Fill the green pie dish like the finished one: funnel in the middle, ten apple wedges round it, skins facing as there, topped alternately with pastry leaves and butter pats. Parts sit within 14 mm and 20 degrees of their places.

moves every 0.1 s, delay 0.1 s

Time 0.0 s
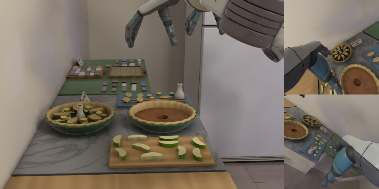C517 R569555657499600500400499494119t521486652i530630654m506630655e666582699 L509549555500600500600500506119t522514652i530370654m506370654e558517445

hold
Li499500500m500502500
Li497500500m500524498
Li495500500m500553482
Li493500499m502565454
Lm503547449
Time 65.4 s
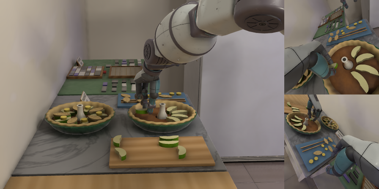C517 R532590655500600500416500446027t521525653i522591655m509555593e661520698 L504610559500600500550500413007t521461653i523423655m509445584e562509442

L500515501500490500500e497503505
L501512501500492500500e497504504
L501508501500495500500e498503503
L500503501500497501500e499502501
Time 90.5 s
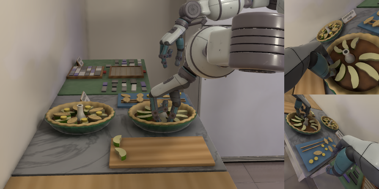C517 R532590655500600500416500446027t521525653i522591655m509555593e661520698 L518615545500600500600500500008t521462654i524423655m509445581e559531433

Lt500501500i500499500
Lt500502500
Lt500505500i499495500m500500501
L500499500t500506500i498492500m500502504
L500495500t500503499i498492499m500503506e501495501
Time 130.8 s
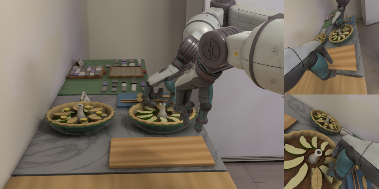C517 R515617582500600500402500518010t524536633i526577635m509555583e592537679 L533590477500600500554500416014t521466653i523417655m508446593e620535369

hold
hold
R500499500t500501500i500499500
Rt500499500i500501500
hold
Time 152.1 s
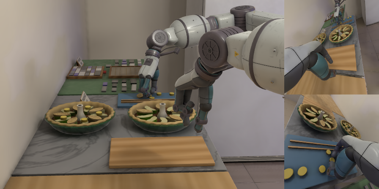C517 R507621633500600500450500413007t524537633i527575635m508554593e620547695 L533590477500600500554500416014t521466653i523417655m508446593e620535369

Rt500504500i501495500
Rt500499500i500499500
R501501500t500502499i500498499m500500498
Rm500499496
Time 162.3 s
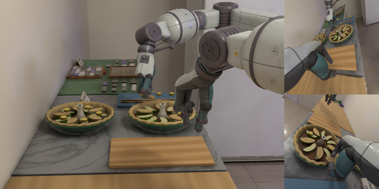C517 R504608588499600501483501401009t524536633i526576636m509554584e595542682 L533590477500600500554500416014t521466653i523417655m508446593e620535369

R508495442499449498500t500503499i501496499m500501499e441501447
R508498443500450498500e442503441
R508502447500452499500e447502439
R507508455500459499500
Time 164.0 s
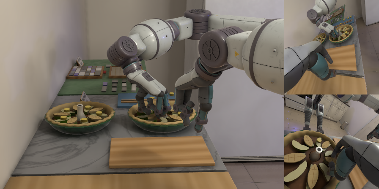C517 R509615551500600500579500439009t524536633i527575636m509555583e558547643 L533590477500600500554500416014t521466653i523417655m508446593e620535369

hold
R500502500
hold
hold
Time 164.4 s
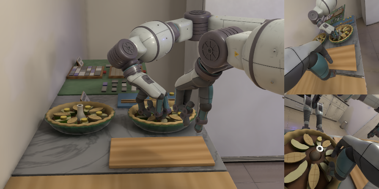C517 R509616551500600500579500438009t524536633i527575636m509555583e558548643 L533590477500600500554500416014t521466653i523417655m508446593e620535369

R500500500t500501499i500499499
Rt500499500i500500501
R500499500i500501500
Rt500499500i500501500
Rt500499500i500502500
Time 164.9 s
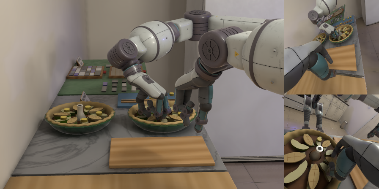C517 R509616551500600500579500438011t524535633i527576636m509555583e558548643 L533590477500600500554500416014t521466653i523417655m508446593e620535369

Rt500497500i499506500m500500503
Rt500494500i499509499m500499506
Rt500494500i499509499m500500507
Rt500497500m500500506
R500499500i499502500m500500504
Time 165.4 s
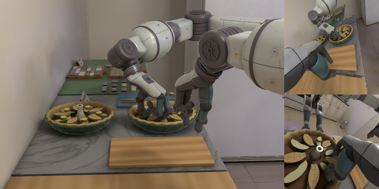C517 R509616551500600500579500438021t524528633i526586635m509554589e558548643 L533590477500600500554500416014t521466653i523417655m508446593e620535369

R500495501500501500500t500501500
R501489504500502500500
R503483512500505500500t500501500e509490514
R506479522500510500500e517488526
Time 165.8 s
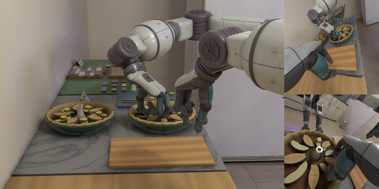C517 R509613552500600500578500437021t524529633i525587635m509554592e560546646 L533590477500600500554500416014t521466653i523417655m508446593e620535369

R509478536500516500500e528489540
R512481548500521500500e539492551
R513485558500525500500e549493557
R515492563500528500500e557498559
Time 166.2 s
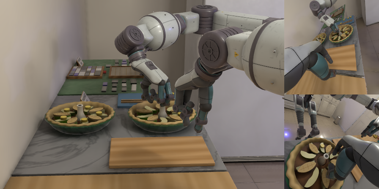C517 R513605567499600500561501420021t524529633i525587635m509554592e574542664 L533590477500600500554501416014t521466653i523417655m508446593e620535369

R515498565500529500500e562504557
R516503565500529500500e563507551
R516505565500529499500e566509546
R516505564500529500500e568509541
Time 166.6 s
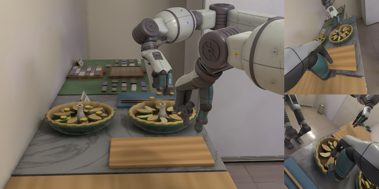C517 R520605593500600501524501403021t524529633i525587635m509554592e600544685 L533590477500600500554500416014t521466653i523417655m508446593e620536369

R516509565500529500500e568511535
R516511565500529500500e568513530
R515510564500528500500
R515511560501527500500
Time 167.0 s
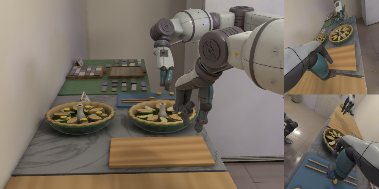C517 R526609619500600500484500401021t524529633i525587635m509554592e628549698 L533590477500600500554501416014t521466653i523417655m508446593e620535369

R513511552501524500500
R511510542501519500500
R507508529501513500500
R503507518501508501500
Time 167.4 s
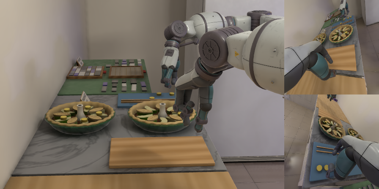C517 R532613639500600500454500411021t524529633i525587635m509554592e645553702 L533590477500600500554500416014t521466653i523417655m508446593e620535369

R501504508
R501502503500501500500
hold
R500500500
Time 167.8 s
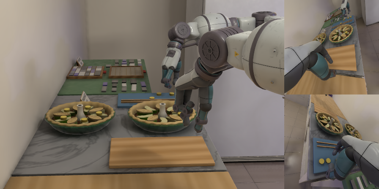C517 R532614642500600500450500413021t524529633i525587635m509554592e647554702 L533590477500600500554500416014t521466653i523417655m508446593e620535369

hold
R500502500
R500507499t500502499i500497499m500500499
R500512497t500501500i500499500m500500501
R501515496500499500500t500501500i500499500m500500501
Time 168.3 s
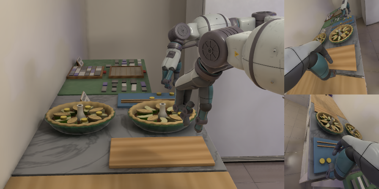C517 R532617642500600500450500414019t524530633i525585635m509554592e647554702 L533590477500600500554500416014t521466653i523417655m508446593e620535369

R501514496t500502500i500498500m500500498
R501511496t500499500i500499500m500501500
R500507497t500502500i500498500m500500499
Rt500501500i500501500m500500501
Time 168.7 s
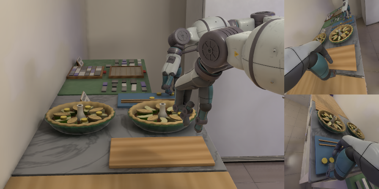C517 R533621640500600500451500413018t524531633i525584635m509555592e646554702 L533590477500600500554500416014t521466653i523417655m508446593e620535369

R500500500t500501500
Rm500500501
hold
Rt500501500i500499500
Rt500505500i500495500
R500500501
Ri501495500
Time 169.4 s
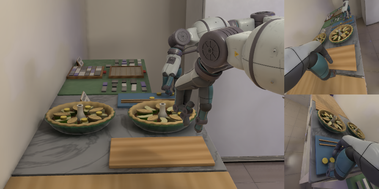C517 R533621640500600500451500413013t524535633i526582635m509554593e646554702 L533590477500600500554500416014t521466653i523417655m508446593e620535369

Ri501495500
Rt500501500i501495500
Rt500501500i500495500
Rt500503500i500495500
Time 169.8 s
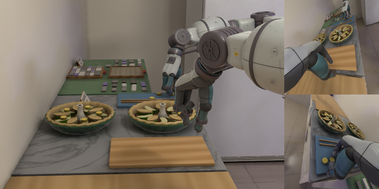C517 R533621640500600500451500413008t524537633i527577635m509554593e646554702 L533590477500600500554500416014t521466653i523417655m508446593e620535369

Rt500503500i500495500
Rt500504500i501495500
Rt500504500i501495500
Rt500504500i501495500
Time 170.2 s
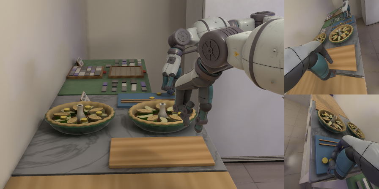C517 R533621640500600500451500413002t524540633i527570635m509554593e646554702 L533590477500600500554500416014t521466653i523417655m508446593e620535369

Rt500504500
R500498500t500504500
R500495499t500504500
R499491495t500505500
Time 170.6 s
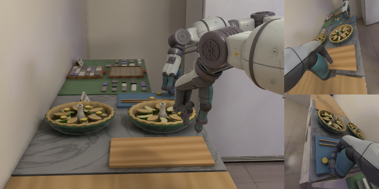C517 R533621640500600500451500413000t524545633i528566635m509554593e646554702 L533590477500600500554500416014t521466653i523417655m508446593e620535369

R496490489t500505500
R492489478t500500499i500499500
R488489467t500501499i500497499m500500497
R483488454m500499496
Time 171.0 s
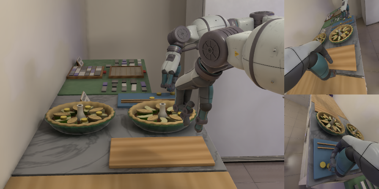C517 R530617634500600500451500413000t524548633i528566636m509554593e641553701 L533590477500600500554500416014t521466653i523417655m508446593e620535369

R480488445i500497499m500500496e458489490 Le500500501
R478489439i500498499m500500496e453485488
R477489438m500500497
R478492437m500500498
